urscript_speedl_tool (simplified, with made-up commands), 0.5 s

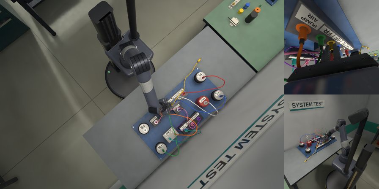R 207 1292 101, 56 81 16, -28 1 96, 12. Base. Camera 1370, 0 99 14, 100 0 0

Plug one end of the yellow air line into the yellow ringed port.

speedl(in_tool([-0.002, -0.001, -0.002, 0.00, 0.01, 0.00]), a=5)
rq_move(255)
set_base([0.000, 0.000, 0.000])
